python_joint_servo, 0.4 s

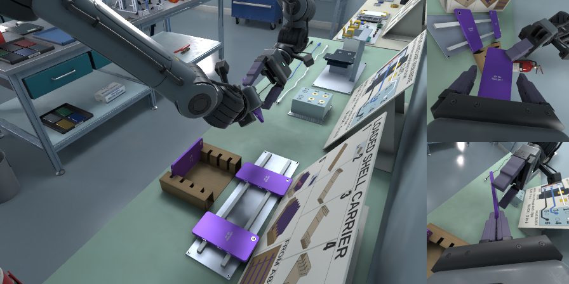R joints 62 9 -123 60 5 30 -162, 454 117 185, -11 86 -50, 70 42 58, 6. L joints 42 42 -75 60 -52 42 -109, 439 188 181, -7 -88 -48, -41 -41 81, 88. Torso joints 694. Base. Camera 732 -474 586, -44 65 -62, 84 54 -3
right.servo_j([1.083, 0.165, -2.151, 1.043, 0.083, 0.530, -2.825])
right.gripper.move(0.006)
left.servo_j([0.724, 0.732, -1.301, 1.053, -0.907, 0.734, -1.902])
left.gripper.move(0.088)
torso.move(0.694)
base.move(0.000, 0.000, 0.000)

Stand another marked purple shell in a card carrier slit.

right.servo_j([1.084, 0.187, -2.145, 1.061, 0.066, 0.538, -2.795])
right.gripper.move(0.000)
left.servo_j([0.695, 0.808, -1.263, 1.151, -0.885, 0.686, -1.898])
